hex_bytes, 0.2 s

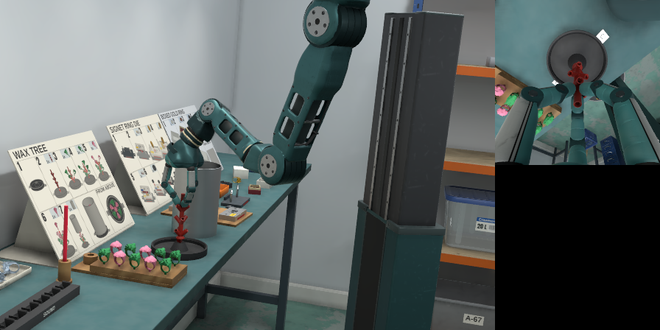R -134 433 1724, 2 100 -2, 100 -2 -1, 7, tips 0 -12 151, 10 6 151, -10 6 151. Base. Camera 570, 2 19 98, 100 -8 0

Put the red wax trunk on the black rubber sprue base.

8027FE83B800800800FFF800800800800800800800800800800800800
